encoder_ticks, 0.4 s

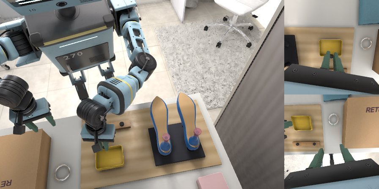R joints 139 44 -97 104 -72 95 -120, 483 -215 243, 0 0 -100, -1 -100 0, 52. L joints 107 -2 -66 61 63 -97 32, 604 -44 143, 16 -7 -98, -43 -90 0, 12. Torso joints 408. Base. Camera 938 22 878, -56 18 -81, 37 93 -5
3631,2553,945,3234,1224,3127,684,52,3260,2022,1295,2747,2767,940,2412,12,408,0,0,2048

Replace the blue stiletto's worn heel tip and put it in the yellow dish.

3631,2553,945,3235,1224,3127,684,52,3188,1992,1265,2653,2719,1031,2360,0,408,0,0,2048
